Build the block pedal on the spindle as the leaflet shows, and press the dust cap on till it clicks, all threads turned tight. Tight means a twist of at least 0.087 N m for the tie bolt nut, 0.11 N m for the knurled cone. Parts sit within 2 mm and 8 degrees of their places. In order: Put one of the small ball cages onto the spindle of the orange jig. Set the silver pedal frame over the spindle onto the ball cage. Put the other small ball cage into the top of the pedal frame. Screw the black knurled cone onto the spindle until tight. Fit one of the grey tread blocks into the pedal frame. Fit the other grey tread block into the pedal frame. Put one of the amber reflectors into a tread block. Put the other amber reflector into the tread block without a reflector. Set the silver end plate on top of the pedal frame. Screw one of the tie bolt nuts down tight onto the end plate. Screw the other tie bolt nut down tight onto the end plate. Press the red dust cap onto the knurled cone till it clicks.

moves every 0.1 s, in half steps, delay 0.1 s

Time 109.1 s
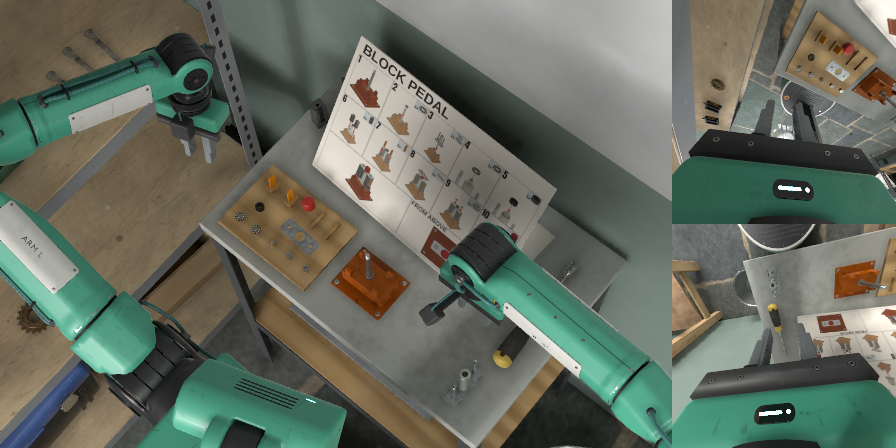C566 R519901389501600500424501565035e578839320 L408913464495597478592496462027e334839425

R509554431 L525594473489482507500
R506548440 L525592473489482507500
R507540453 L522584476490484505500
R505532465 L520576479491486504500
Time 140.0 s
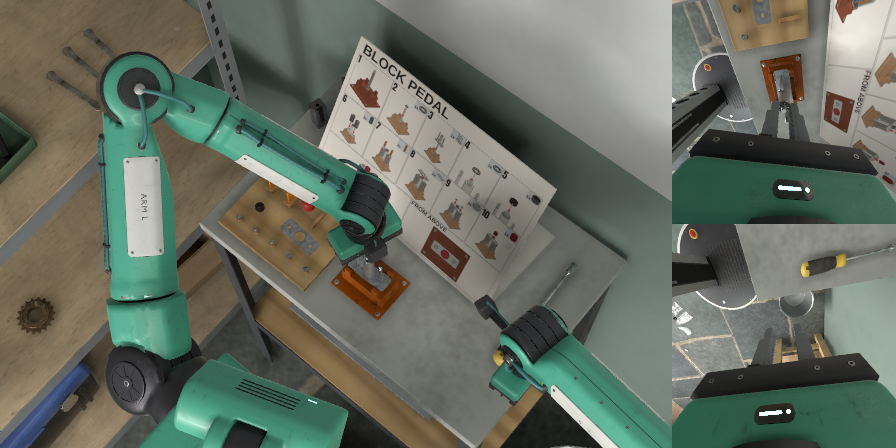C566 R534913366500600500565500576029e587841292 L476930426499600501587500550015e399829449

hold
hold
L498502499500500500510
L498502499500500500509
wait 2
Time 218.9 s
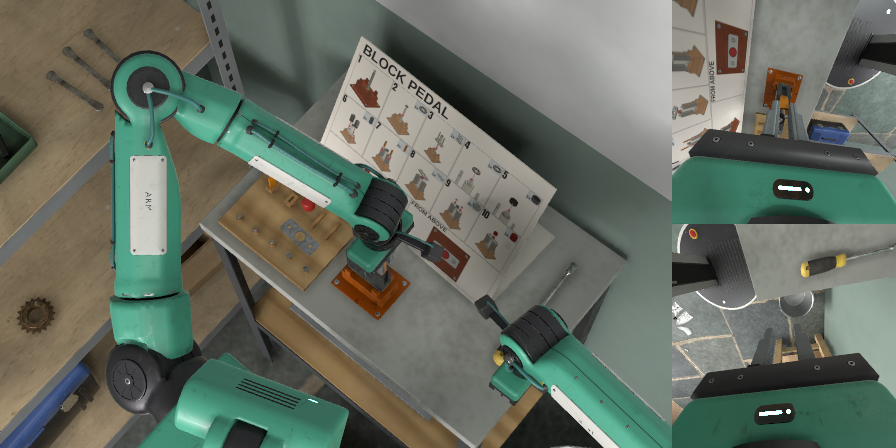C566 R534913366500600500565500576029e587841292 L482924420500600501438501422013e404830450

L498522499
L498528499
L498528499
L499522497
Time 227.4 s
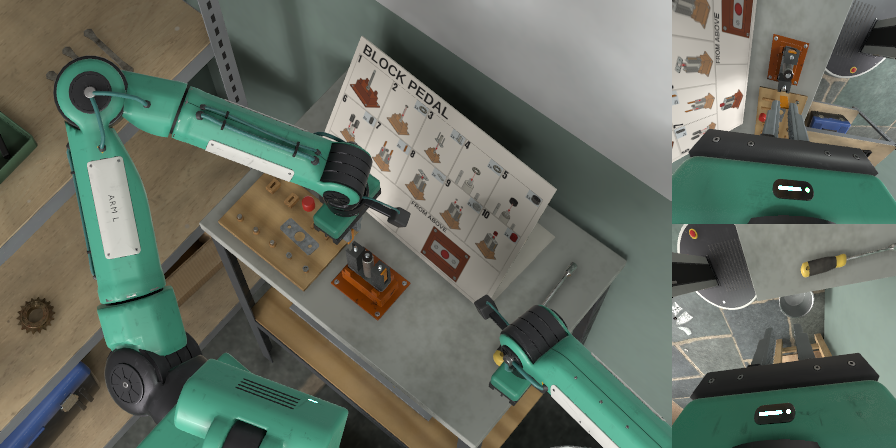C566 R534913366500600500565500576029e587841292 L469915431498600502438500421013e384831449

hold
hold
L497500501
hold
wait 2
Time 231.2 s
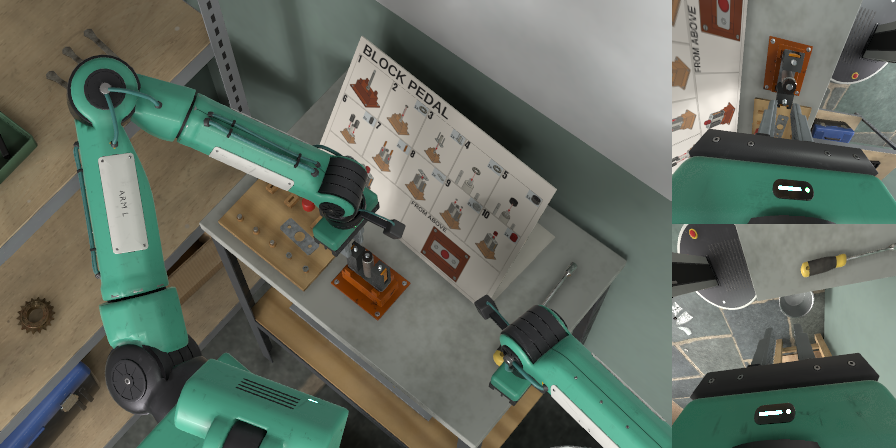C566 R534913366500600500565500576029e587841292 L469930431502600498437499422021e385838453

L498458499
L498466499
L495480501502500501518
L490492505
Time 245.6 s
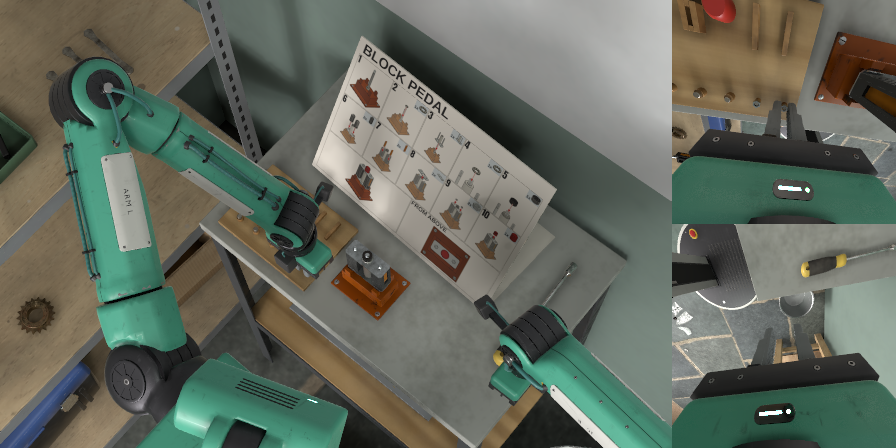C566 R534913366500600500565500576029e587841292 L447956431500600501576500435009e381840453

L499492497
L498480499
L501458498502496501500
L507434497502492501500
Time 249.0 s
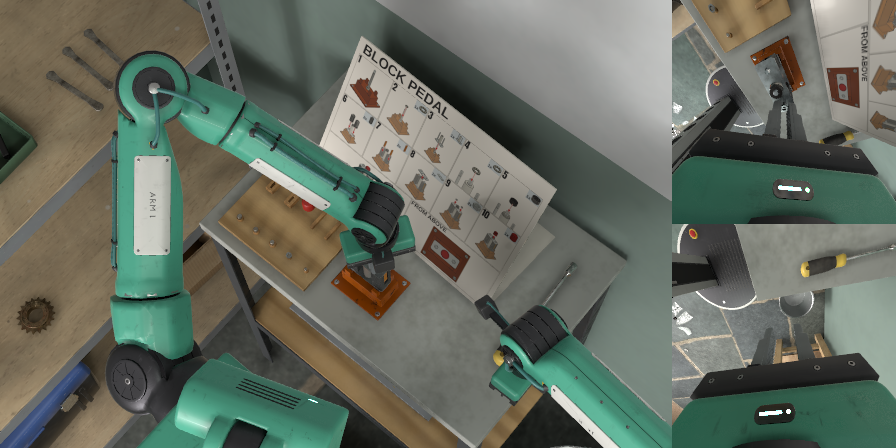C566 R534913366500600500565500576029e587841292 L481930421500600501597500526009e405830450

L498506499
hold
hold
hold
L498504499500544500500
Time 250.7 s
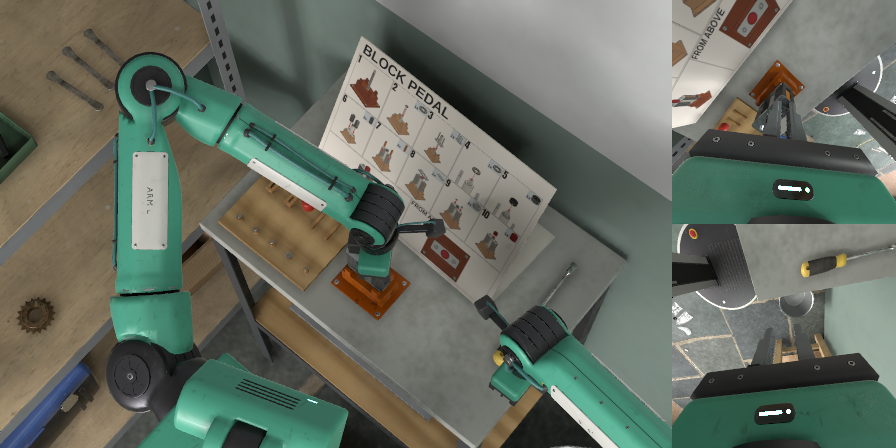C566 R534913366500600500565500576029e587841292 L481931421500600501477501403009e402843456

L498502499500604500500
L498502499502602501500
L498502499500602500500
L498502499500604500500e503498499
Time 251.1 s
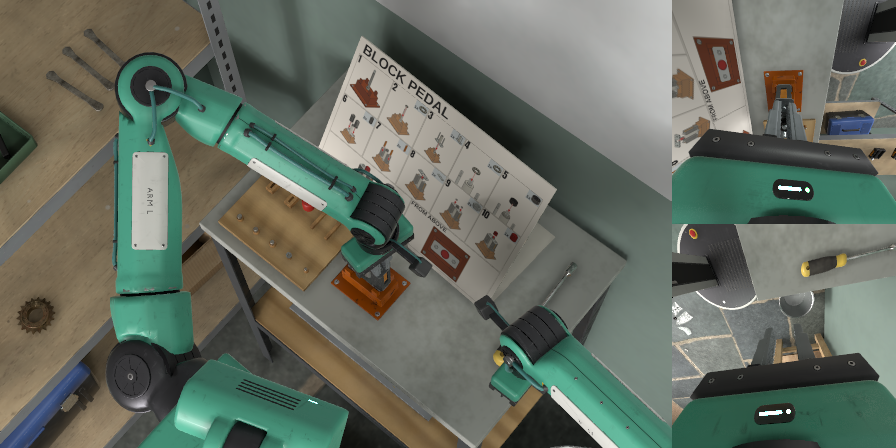C566 R534913366500600500565500576029e587841292 L481931421499600501415500447009e402843456

L498502499501604498500
L498502499501602498500
L498502499500602500500
L498502499500602500500e504500500
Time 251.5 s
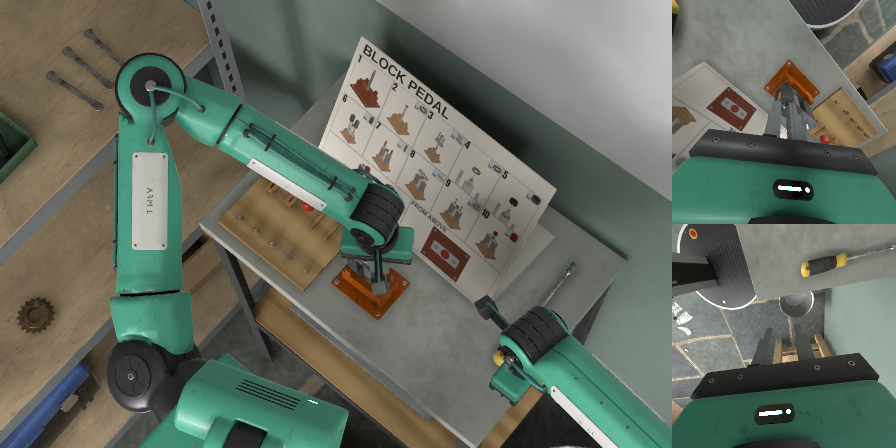C566 R534913366500600500565500576029e587841291 L481931421500600501403500523009e401843456

L498502499500602500500e504492498
L498502499500604500500
L498502499500604500500
L498502499500602500500
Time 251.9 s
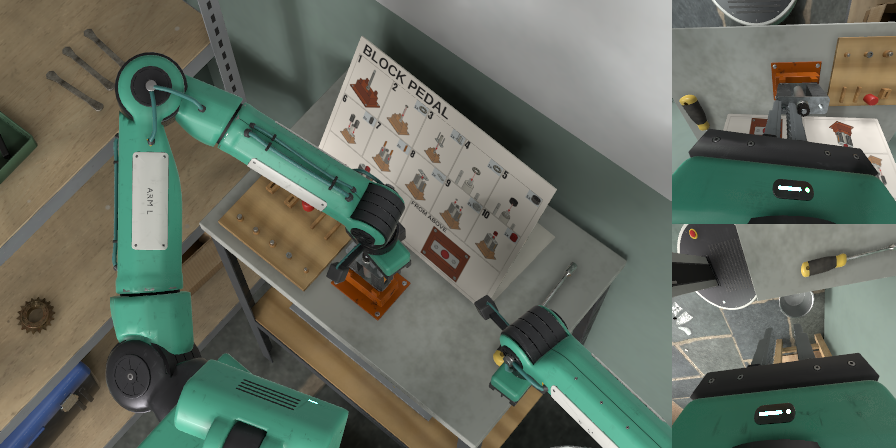C566 R534913366500600500565500576029e587841292 L481931421500600501447499585009e402843456

L497502498500594500500e498518508
L498502499500560500500
L498502499500522500500
hold
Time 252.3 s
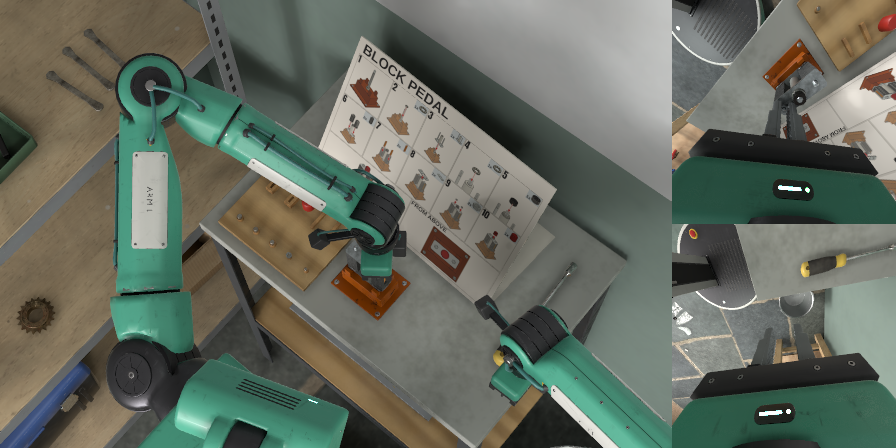C566 R534913366500600500565500576029e587841292 L481931421500600501508499600009e401845457

hold
L498502499500500500510
L498502499500500500507
hold
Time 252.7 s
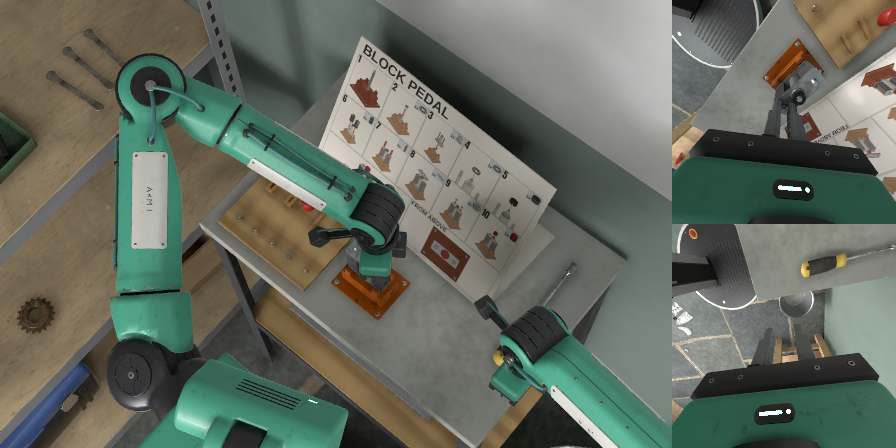C566 R534913366500600500565500576029e587841292 L481931421500600501510499600019e401845457

L498498499
L497494498500498500500
L497482498500490500500
L498470499500476500500
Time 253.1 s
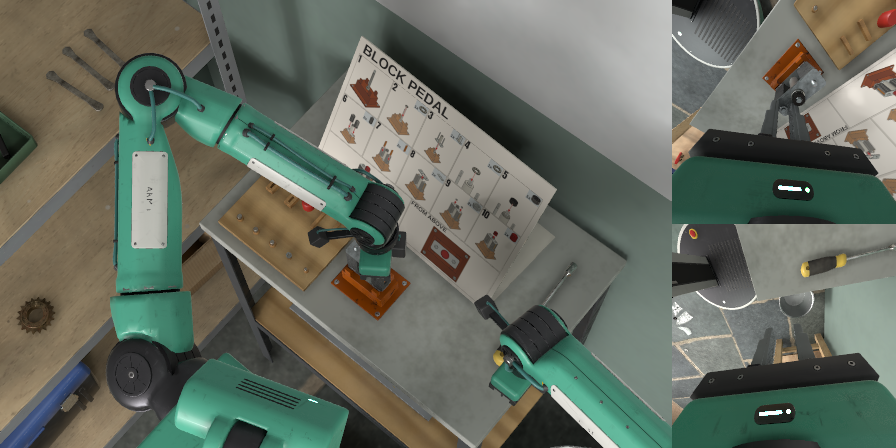C566 R534913366500600500565500576029e587841292 L481930421500600501508499600016e401845457

L499478497500444500500
L499492497500414500500e503486495
L499498497500402500500e505488496
L498498499500400500500
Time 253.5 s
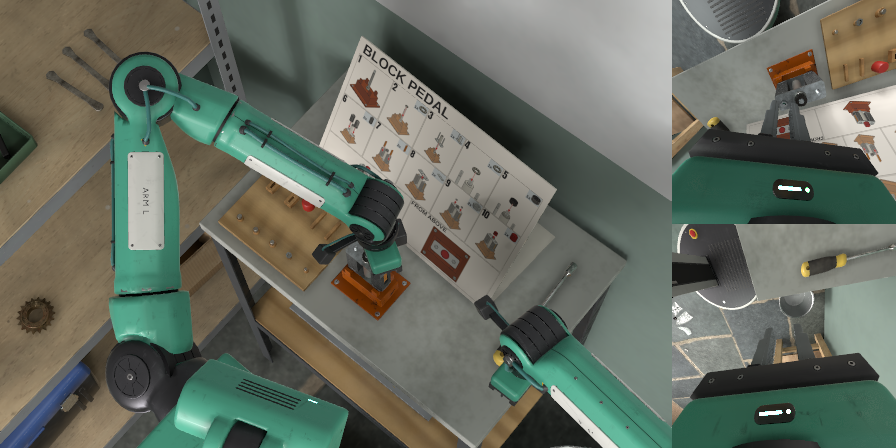C566 R534913366500600500565500576029e587841292 L481927421500600501460499592016e400841455

L498498499500398500500
L499498497500398500500e507484492
L498498499500400500500
L498500499500400500500
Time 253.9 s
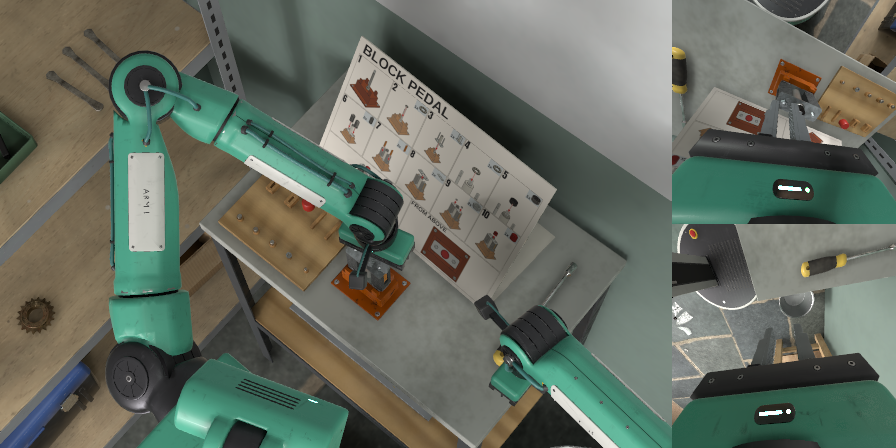C566 R534913366500600500565500576029e587841292 L481927421500600501407500538016e401837454

L498498499502400501500
L501498498500398500500e512480488
L499498497500398500500
L498500499500400500500e505496499
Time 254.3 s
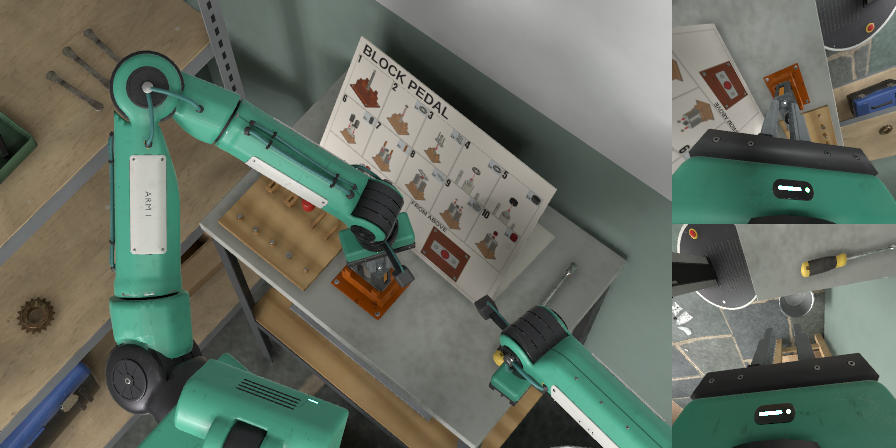C566 R534913366500600500565500576029e587841292 L481927421500600501407500462016e403832451

L498498499500400500500e501508505
L497498501500400500500
L498498499500400500500e501506503
L499498497500398500500e501510505
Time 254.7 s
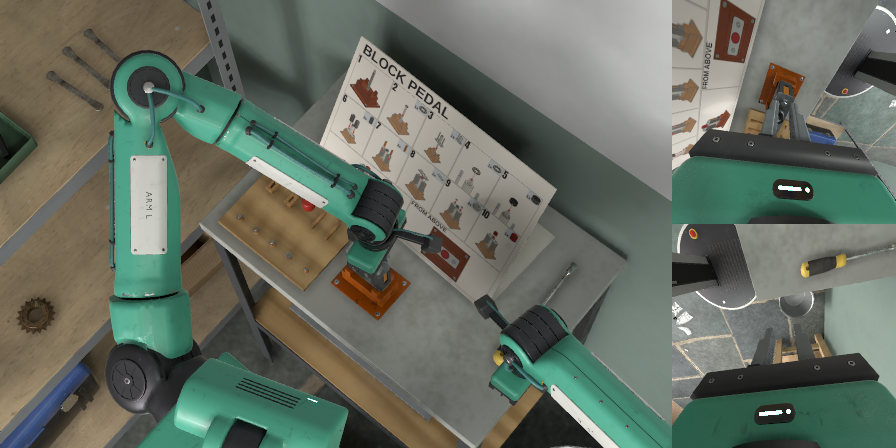C566 R534913366500600500565500576029e587841292 L481927422500600501460501409016e403830450

L498500499500398500500
L498498499500398500500e502502501
L499498497500400500500e501510505
L498500499500400500500e504500500
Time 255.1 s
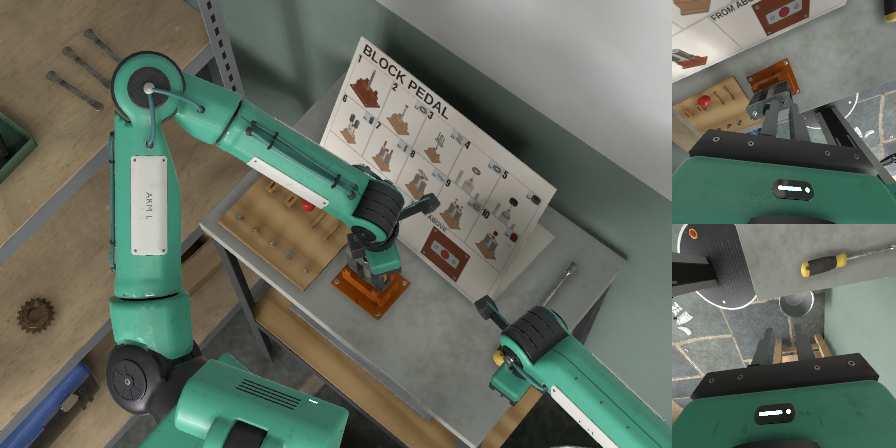C566 R534913366500600500565500576029e587841292 L481927421499600501536501407016e403830450

L498498499500400500500e500506504
L498498499500398500500
L498498499500398500500e502502501
L499498497500400500500e499510506
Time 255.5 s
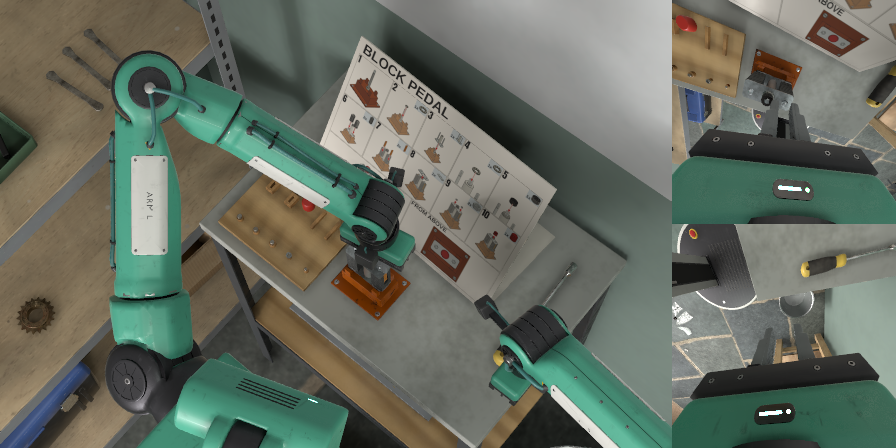C566 R534913366500600500565500576029e587841292 L481927422499600501591501458016e404830450

L498500499501400498500
L498500499501404498500e500508504
L498508496500428500500e501522514
L497520498500456500500e508516510
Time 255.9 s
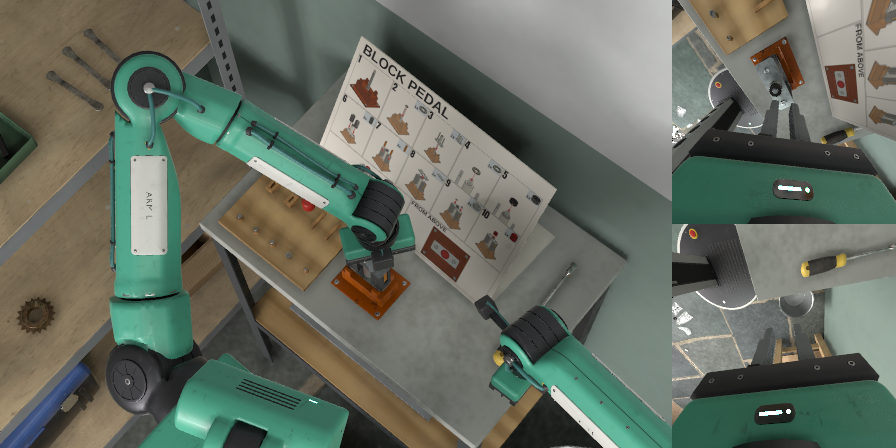C566 R534913366500600500565500576029e587841292 L481927421499600501596500529016e403831450

L498518499500480500500e510506503
L498508499
hold
L498500499
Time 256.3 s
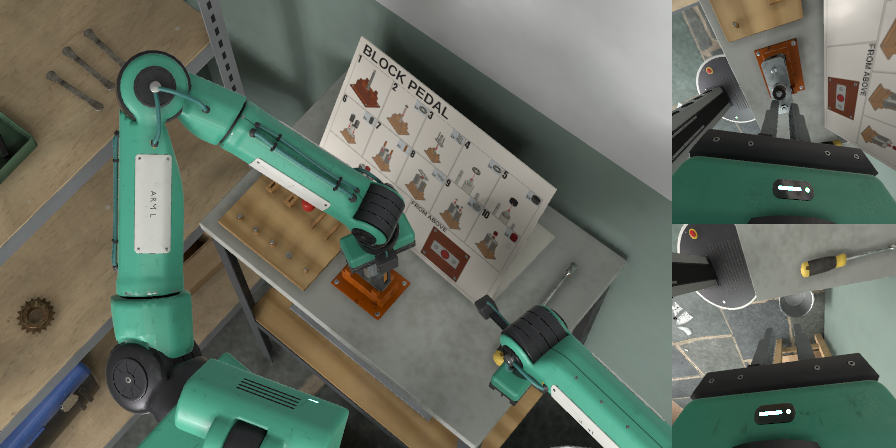C566 R534913366500600500565500576029e587841292 L480930421499600501591500542016e404833451

hold
hold
L499498497500500500484
L499498497
hold
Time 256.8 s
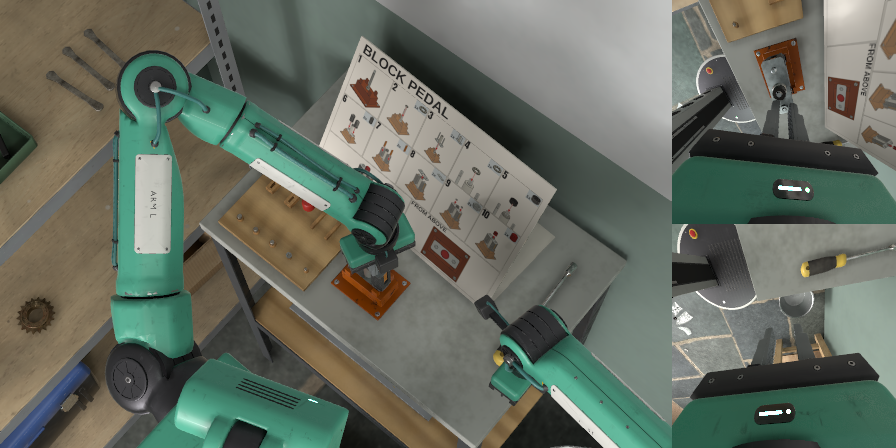C566 R534913366500600500565500576029e587841292 L481931421499600501591500541009e405833451

hold
L498498499500508500500
L498498499500544500500
L498498499500584500500
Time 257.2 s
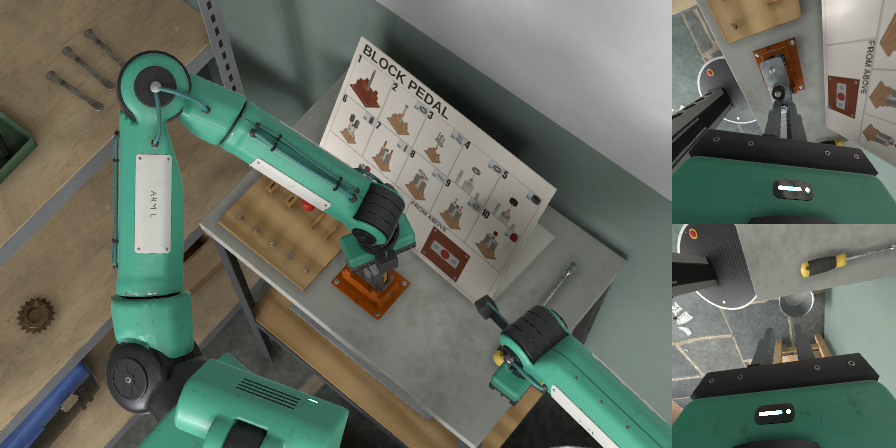C566 R534913366500600500565500576029e587841292 L481931421499600501594500535009e405833451

L498498499500602500500e493528515
L497498498500604500500
L497498498500604500500
L497498498500606500500e495524511
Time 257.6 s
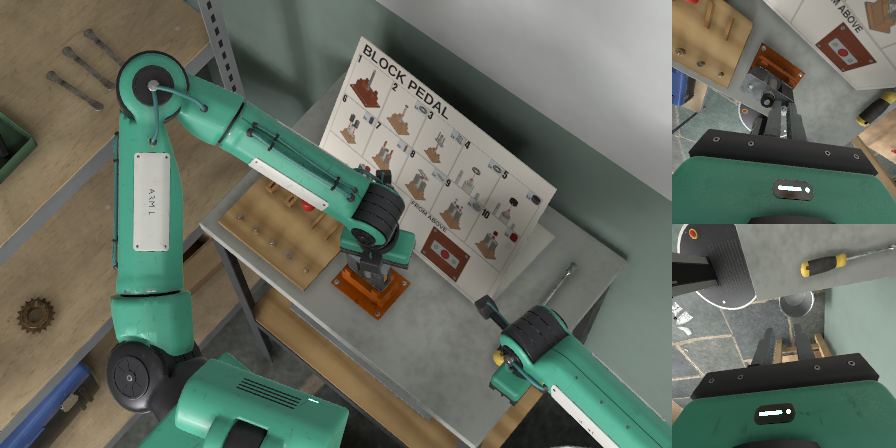C566 R534913366500600500565500576029e587841291 L481931421500600501592501460009e403837454

L497498498500606500500
L497498498500606500500e499524509
L497498498500606500500
L497498498500604500500
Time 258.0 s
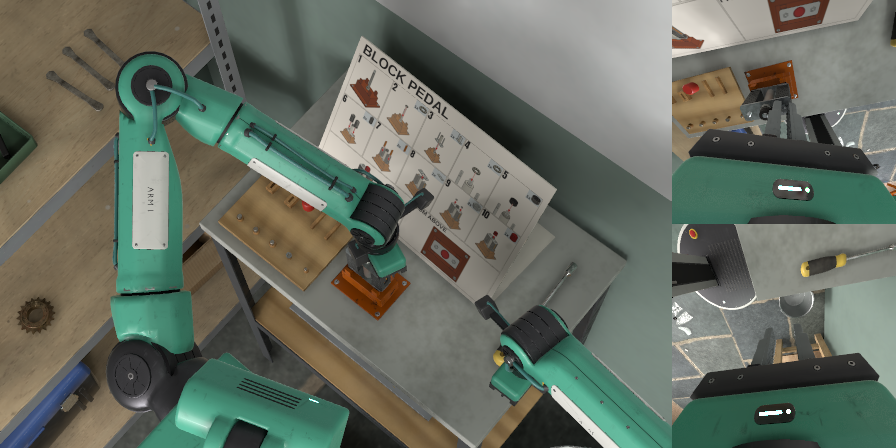C566 R534913366500600500565500576029e587841291 L481931421500600501535501406009e402842456

L497498498502606501500e505496499
L497498498502606501500
L496498500500606500500
L496498500500606500500
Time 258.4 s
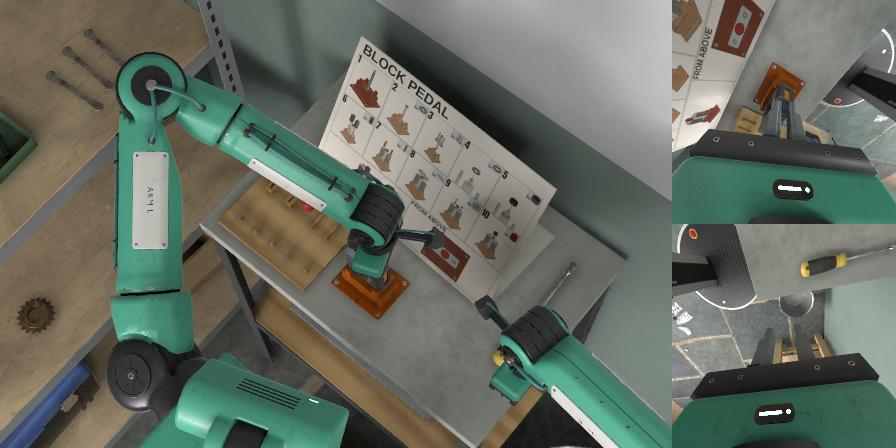C566 R534913366500600500565500576029e587841292 L481931421500600501457501410009e402842456

L497498501502604501500e507492497
L497498501502604501500
L497498501502606501500
L497498501500604500500
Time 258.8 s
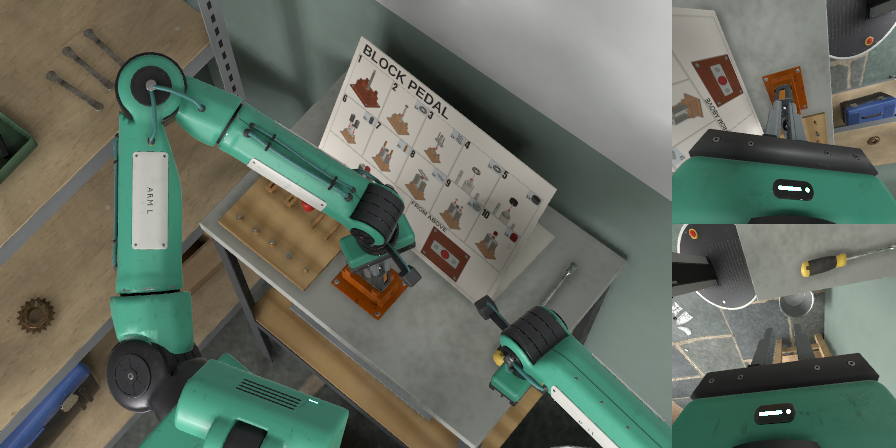C566 R534913366500600500565500576029e587841292 L481931421500600501405500469009e402843456

L497498501500606500500e503498499
L497498501501606498500e506490494
L497498501501606498500
L497498501500604500500
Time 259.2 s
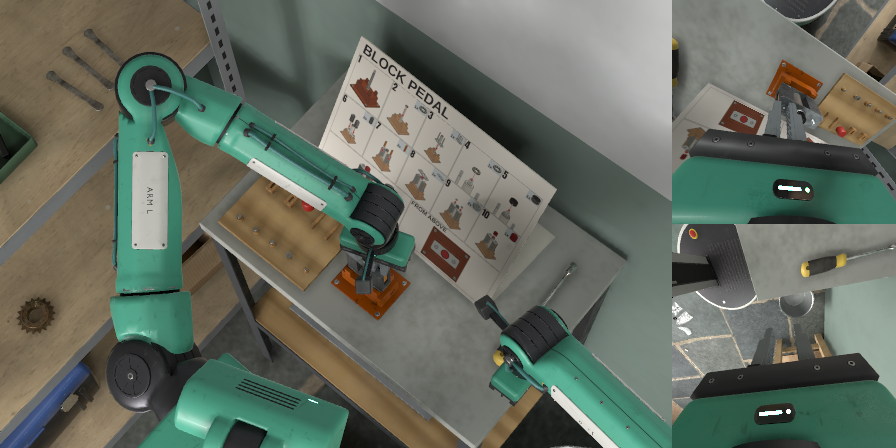C566 R534913366500600500565500576029e587841292 L481931421500600501412500547009e402842456

L498498499500604500500e504502500
L498498499501604498500e505492496
L498498499501606498500
L498498499500598500500
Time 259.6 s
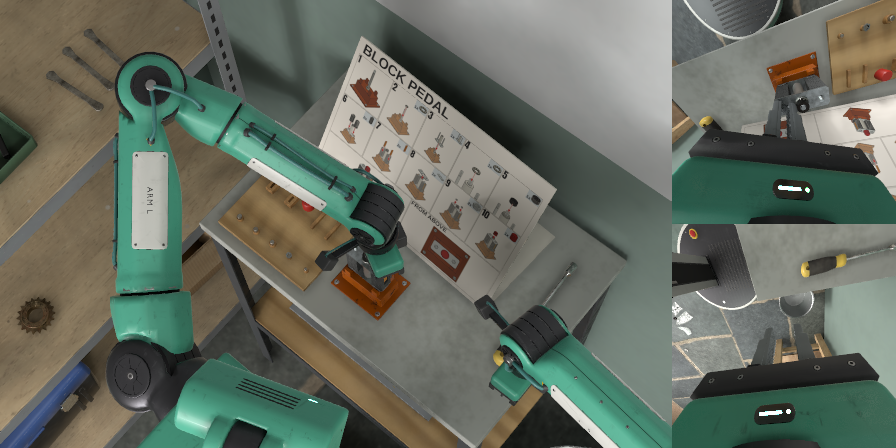C566 R534913366500600500565500576029e587841292 L481931421500600501473499596009e402842456

L498498499500560500500
L498498499500520500500
hold
hold
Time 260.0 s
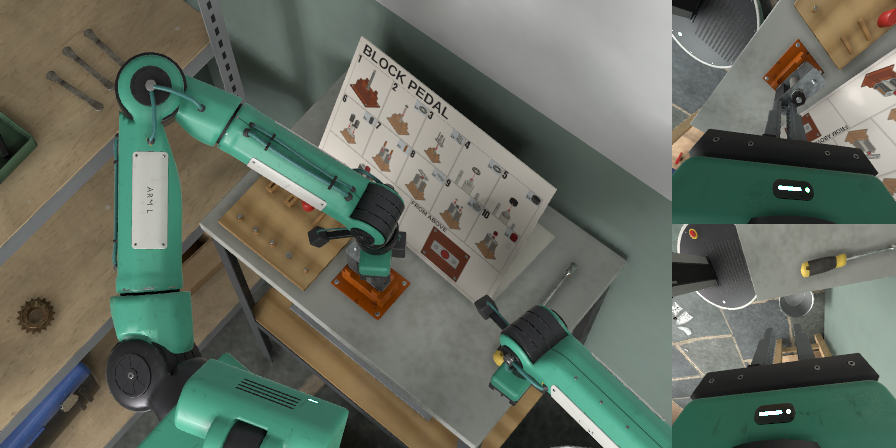C566 R534913366500600500565500576029e587841292 L481931421500600501510499600009e401843456

L498498499500500500510
L498498499500500500507
L498496499500498500500
L498484499500490500500
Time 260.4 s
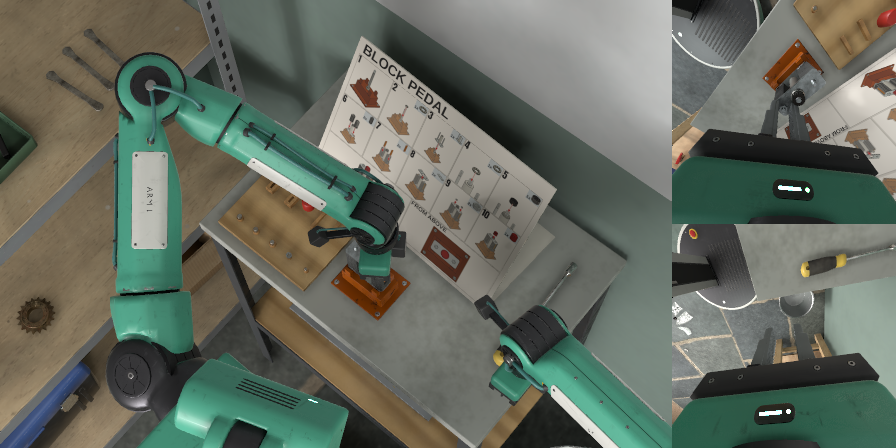C566 R534913366500600500565500576029e587841292 L481931421500600501509499600016e401843456

L499472497500476500500
L499478497500444500500e499488495
L499492497500416500500e503490495
L498498499500402500500e507484492
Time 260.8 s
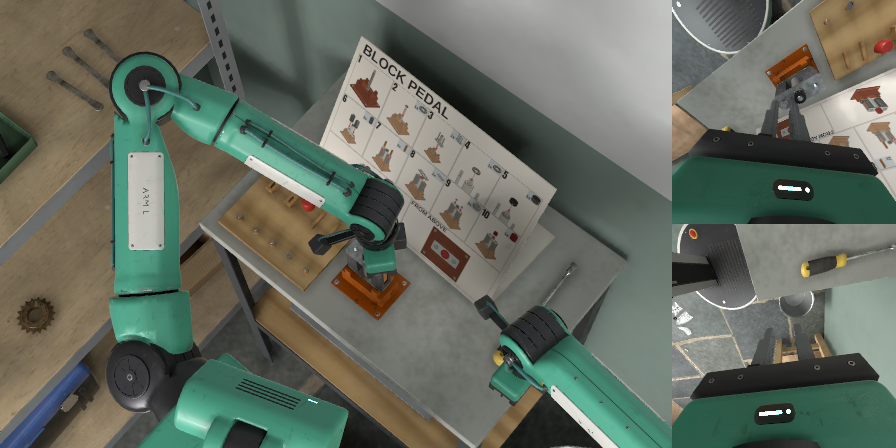C566 R534913366500600500565500576029e587841292 L481927421500600500478500598016e400841455

L498500499500400500500
L498500499500398500500
L499498497502398501500e510482492
L499498497502400501500
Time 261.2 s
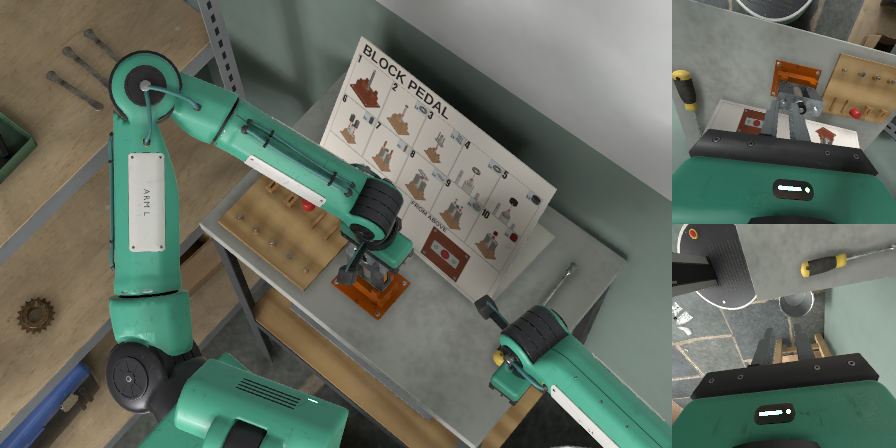C566 R534913366500600500565500576029e587841292 L481927421500600501416500555016e401836453

L498498499500400500500
L498498499500400500500
L498498499500398500500e508484491
L499498497500398500500e501506503
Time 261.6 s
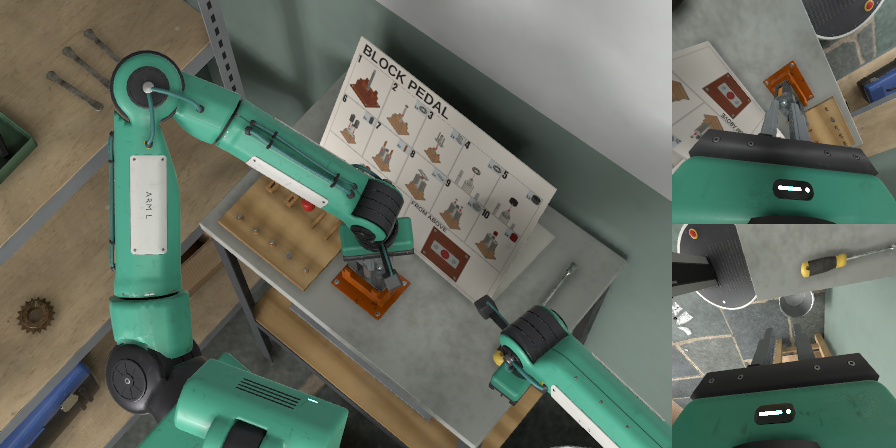C566 R534913366500600500565500576029e587841292 L481927421500600501402500481016e403831450

L498498499500400500500
L497498501500400500500e507494497
L498498499500398500500e501508505
L499500497500398500500e503504502
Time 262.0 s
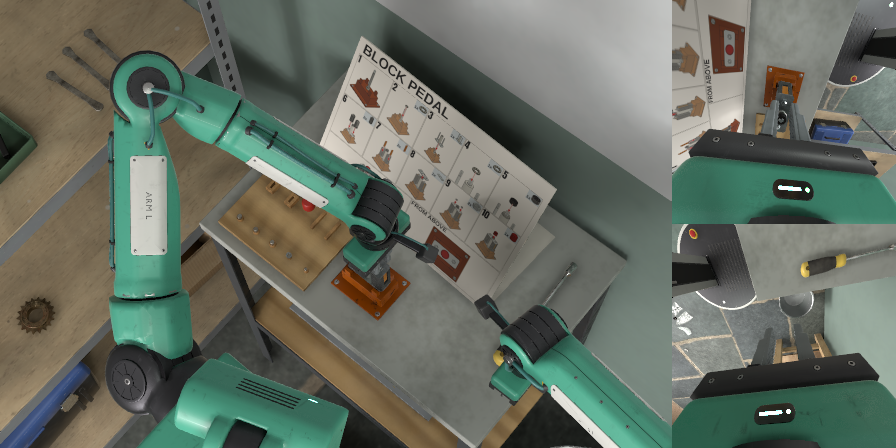C566 R534913366500600500565500576029e587841292 L481927421500600501443501418016e403830449

L498500499500398500500e503504502
L498496499500400500500e502506504
L498498499500400500500
L499498497500400500500e502506504
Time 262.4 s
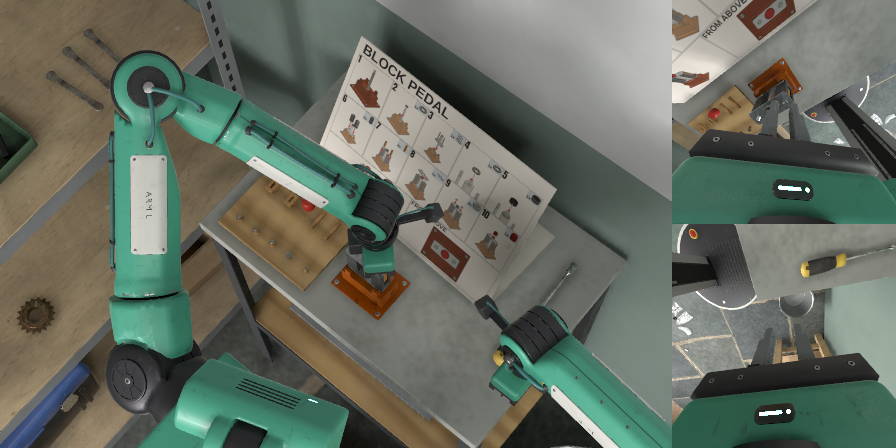C566 R534913366500600500565500576029e587841292 L481927421499600501516501401016e403830450

L499498497500398500500e501512505
L498500499500398500500e503502499
L498498499500398500500e501506503
L498498499500400500500e502502501
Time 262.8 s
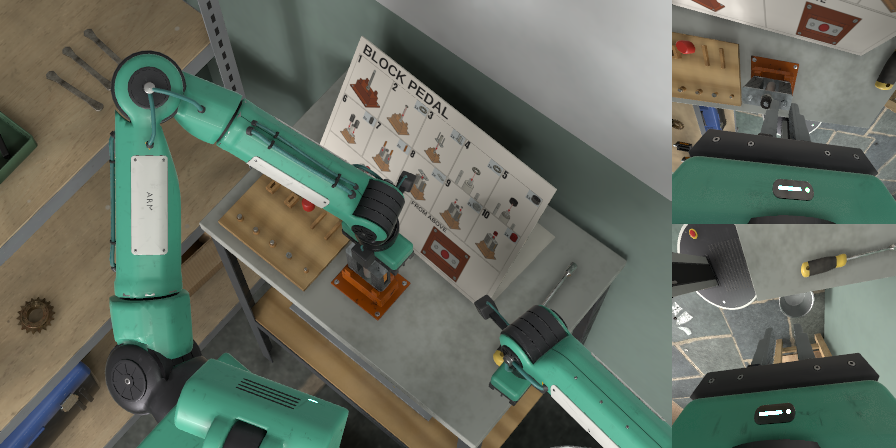C566 R534913366500600500565500576029e587841292 L481927421499600501581501441016e403830450

L498498499501400498500e501504503
L499498497501398498500e500506504
L499502497500404500500
L498512499500428500500
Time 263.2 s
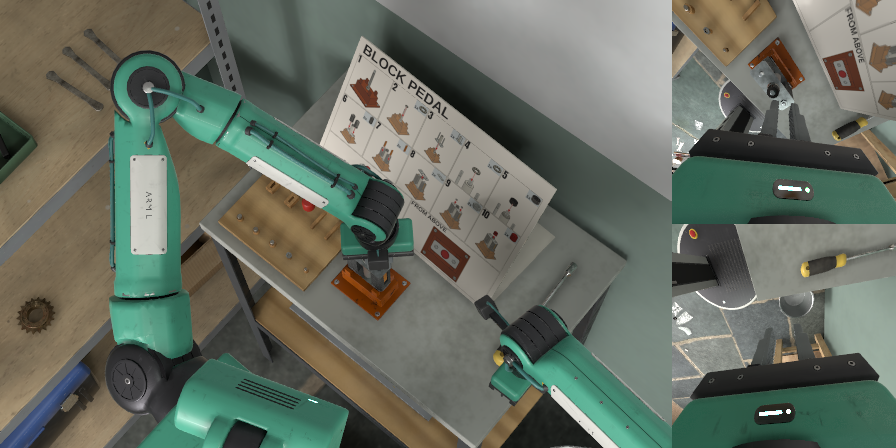C566 R534913366500600500565500576029e587841292 L481927421499600501599500514016e403831450

L498518499500456500500e511502502
L499516497500480500500
L498510499
hold
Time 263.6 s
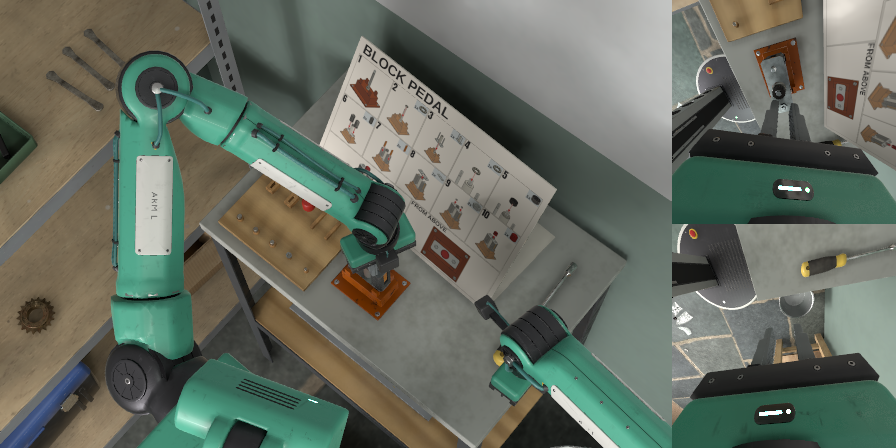C566 R534913366500600500565500576029e587841292 L481930421499600501591500542016e405830450

hold
hold
L498498499500500500484
hold
hold
